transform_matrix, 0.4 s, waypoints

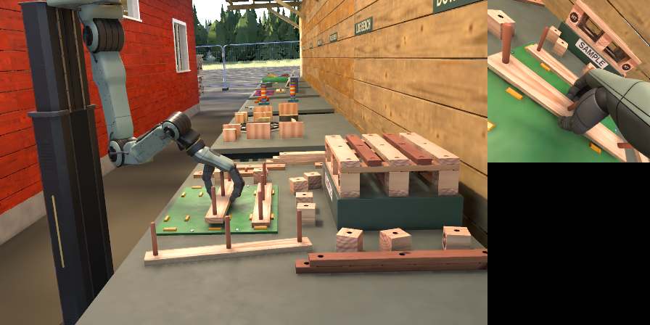R 524 -147 44, 1 0 -100, 98 22 1, 44, tips 20 27 148, 27 90 150, 5 90 148, -16 88 146. Base. Camera 946 -1457 459, -25 94 -22, 97 25 -5
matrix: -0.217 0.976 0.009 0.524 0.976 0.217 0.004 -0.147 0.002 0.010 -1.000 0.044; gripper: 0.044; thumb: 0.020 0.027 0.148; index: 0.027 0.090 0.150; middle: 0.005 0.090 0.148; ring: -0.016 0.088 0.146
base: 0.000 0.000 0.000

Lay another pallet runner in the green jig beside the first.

matrix: -0.234 0.972 0.009 0.524 0.972 0.234 0.005 -0.146 0.002 0.010 -1.000 0.038; gripper: 0.029; thumb: 0.023 0.059 0.138; index: 0.027 0.066 0.144; middle: 0.005 0.085 0.147; ring: -0.016 0.082 0.145
